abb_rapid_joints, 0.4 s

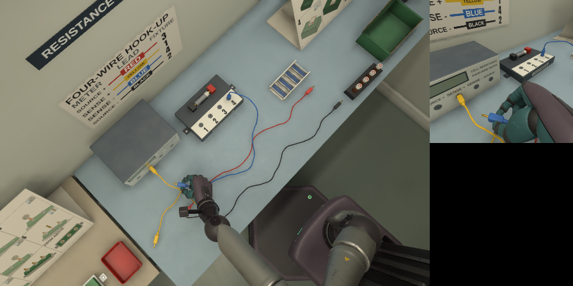R joints -85 53 -58 109 165 -13 -46, 545 252 79, 51 34 -79, 55 -84 0, 1, tips 15 35 124, 16 59 126, 7 45 62, -10 42 56, -22 42 51. Torso joints 677. Base. Camera 406 242 1160, 15 -16 -98, -72 -69 0
MoveAbsJ [-84.7,52.9,-57.9,108.8,164.9,-12.5,-45.6], vmax, fine, tool0;
g_MoveTo 1.4;
Set_thumb [14.6,35.4,123.9];
Set_index [15.6,58.6,125.8];
Set_middle [6.6,44.9,62.4];
Set_ring [-10.0,42.1,55.9];
Set_little [-21.9,42.0,50.5];
Set_torso [677.2];
Set_base [0.0,0.0,0.0];

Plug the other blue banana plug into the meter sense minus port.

MoveAbsJ [-71.2,60.5,-49.5,86.0,166.2,-40.8,-31.9], vmax, fine, tool0;
g_MoveTo 0.0;
Set_thumb [16.5,50.9,118.3];
Set_index [19.3,40.0,118.3];
Set_middle [6.5,45.0,62.3];
Set_ring [-10.1,42.3,55.8];
Set_little [-21.5,42.1,50.4];
Set_base [0.1,0.0,0.0];
